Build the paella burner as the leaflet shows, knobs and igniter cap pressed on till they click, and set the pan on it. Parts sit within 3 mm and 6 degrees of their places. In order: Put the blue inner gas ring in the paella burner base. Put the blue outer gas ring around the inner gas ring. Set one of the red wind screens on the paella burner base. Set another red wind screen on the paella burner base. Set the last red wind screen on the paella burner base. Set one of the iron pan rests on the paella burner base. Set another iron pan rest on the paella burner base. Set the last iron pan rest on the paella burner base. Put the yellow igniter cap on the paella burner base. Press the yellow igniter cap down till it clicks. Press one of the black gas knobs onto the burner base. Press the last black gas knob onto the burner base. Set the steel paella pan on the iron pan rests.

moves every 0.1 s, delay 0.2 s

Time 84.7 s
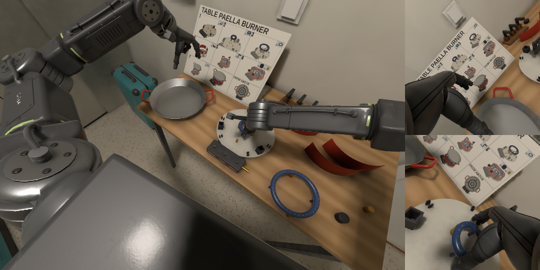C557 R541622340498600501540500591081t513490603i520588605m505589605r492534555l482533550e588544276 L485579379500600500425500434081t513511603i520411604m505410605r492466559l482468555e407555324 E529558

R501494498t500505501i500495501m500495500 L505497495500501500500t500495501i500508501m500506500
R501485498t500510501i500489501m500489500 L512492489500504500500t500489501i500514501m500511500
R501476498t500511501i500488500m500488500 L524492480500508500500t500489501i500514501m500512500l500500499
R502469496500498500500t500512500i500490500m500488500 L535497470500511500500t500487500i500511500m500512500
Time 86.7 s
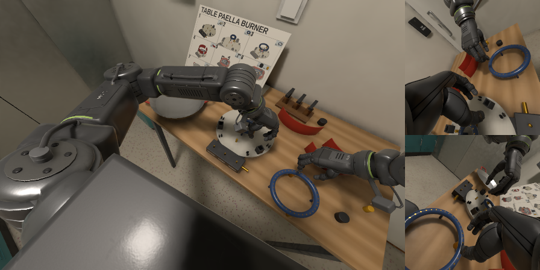C557 R579610283500600500417500556030t513518604i520560605m505560605r492534556l482533550e621544205 L545603306500600501401500514030t512482604i520439605m505439605r492466555l482467550e454573337 E529558

R513518477499483500500 L519530450500514500500
R507512487 L514529463500511499500
L508523476500507499500
L503514487
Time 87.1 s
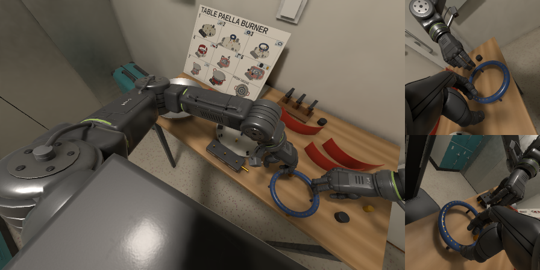C557 R584616274500600500406500535030t513518604i520560605m505560605r492534556l482533550e620547200 L552613288500600501405499531030t512482604i520439605m505439605r492466555l482467550e467580333 E529558

hold
hold
hold
hold
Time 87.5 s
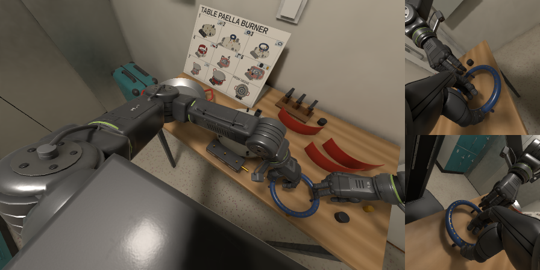C557 R585616274500600500406500534030t513518604i520560605m505560605r492534556l482533550e621547200 L554616285500600500406500534030t512482604i520439605m505439605r492466555l482467550e468582331 E529558

hold
hold
R498499500 L497499501
R497499501 L497500502
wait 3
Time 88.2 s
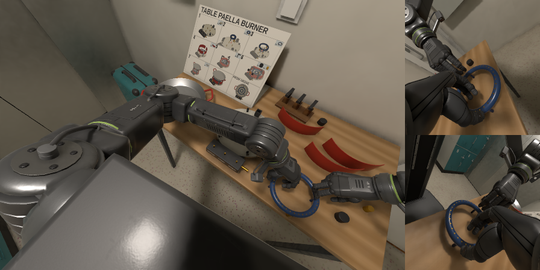C557 R585616274500600500406500535030t513518604i520560605m505560605r492534556l482533550e621547201 L553617286500600500406500534030t512482604i520439605m505439605r492466555l482467550e468582332 E529558

hold
R499504499 L499504499
R499509499501499500500 L498509498499501500500
R499515499 L498515498
R499519500 L498518499
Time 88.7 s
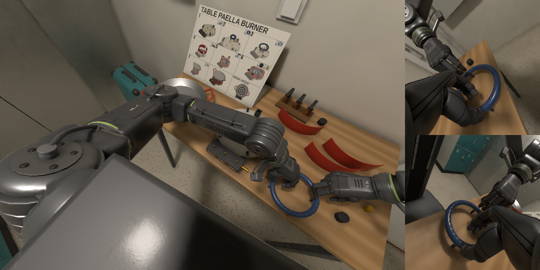C557 R584618274500600500406500534030t513518604i520560605m505560605r492534556l482533550e621547201 L553618286500600500406500534030t512482604i520439605m505439605r492466555l482467550e467583331 E529558

R498520500 L499519499
R499520500 L499519499
R499517499 L499517499
R499514499 L499514499
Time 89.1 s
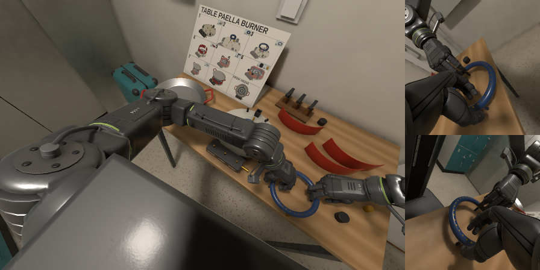C557 R584623274500600500406500534030t513518604i520560605m505560605r492534556l482533550e621549203 L553623285500600499406500535030t512482604i520439605m505439605r492466555l482467550e466586330 E529558

R499509499 L498509500
hold
hold
hold
